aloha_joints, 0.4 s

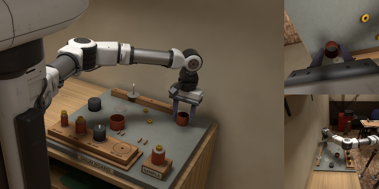R joints -20 89 94 77 90 86 124, 815 -192 853, 0 0 -100, 1 100 0, 53. Torso joints 626. Base. Camera -163 -486 1455, 80 38 -46, 46 -89 7
[-0.350, 1.558, 1.635, 1.343, 1.565, 1.503, 2.157, 0.48, 0.626, 0.000, 0.000, 0.000]

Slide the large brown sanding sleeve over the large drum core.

[-0.349, 1.558, 1.635, 1.343, 1.565, 1.503, 2.158, 0.42, 0.626, 0.000, 0.000, 0.000]
